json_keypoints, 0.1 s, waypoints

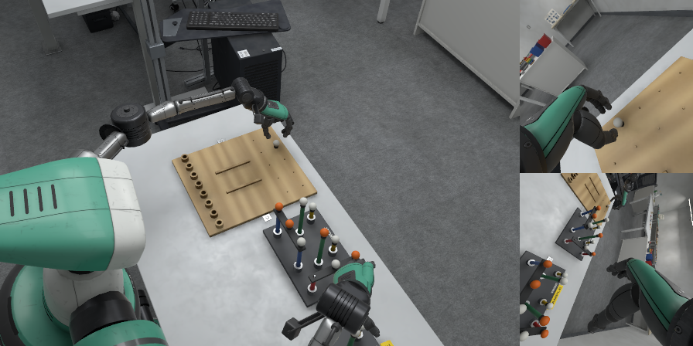R 540 -309 329, 46 -27 -84, 31 94 -13, 96, tips 15 -12 123, 21 106 124, 4 106 125, -13 107 122, -28 104 102. L 724 377 64, -1 0 -100, -98 18 0, 38, tips 15 -20 124, 24 -73 125, 6 -74 125, -10 -40 66, -22 -39 59. Base. Camera 180 -571 1211, 29 56 -78, 89 -45 1
{"right": {"points": [484.9, -275.8, 430.0, 522.3, -363.2, 336.6, 558.4, -254.1, 321.0], "thumb": [15.0, -12.0, 123.1], "index": [21.1, 105.6, 124.2], "middle": [4.0, 106.3, 125.3], "ring": [-12.5, 106.7, 121.6], "little": [-28.2, 104.4, 102.2]}, "left": {"points": [724.4, 376.7, 183.5, 695.2, 381.7, 63.7, 752.3, 371.3, 63.4], "thumb": [15.0, -20.3, 124.1], "index": [24.2, -72.9, 125.4], "middle": [6.0, -73.6, 125.3], "ring": [-10.2, -40.0, 66.2], "little": [-21.5, -39.0, 59.5]}, "base": [0.0, 0.0, 0.000]}

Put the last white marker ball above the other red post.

{"right": {"points": [485.4, -274.9, 429.6, 521.5, -362.9, 336.2, 558.4, -254.2, 320.0]}, "left": {"points": [724.4, 376.1, 172.9, 695.8, 381.5, 53.0, 752.3, 371.2, 52.8], "thumb": [15.2, -20.2, 124.2], "index": [24.1, -73.0, 125.3], "middle": [5.9, -73.6, 125.3], "ring": [-10.2, -40.0, 66.1], "little": [-20.8, -39.1, 59.0]}, "base": [0.2, 0.0, -0.001]}
